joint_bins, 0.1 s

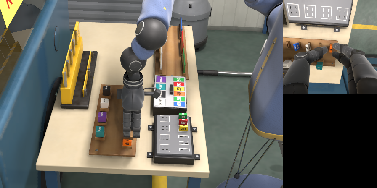R joints 124 -15 -107 92 -63 32 102, 573 362 92, 0 0 -100, -13 99 0, 14, tips 0 -19 176, 15 18 178, -15 18 178. Torso joints 505. Camera 387 1488 1067, 11 -80 -59, -99 -16 3

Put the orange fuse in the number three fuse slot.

125 127 126 126 129 126 127 24 128 128 128 128 128 128 128 128 128 128
